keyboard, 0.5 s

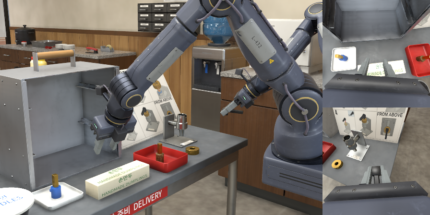R 252 377 1460, -70 68 22, 30 0 95, 23. L -159 366 1016, -33 82 46, 80 -2 61, 40. Base. Camera 486, 0 24 97, 100 0 0

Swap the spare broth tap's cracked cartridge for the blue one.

R> x23 L> a89 f10 s75 k4 q7 l3
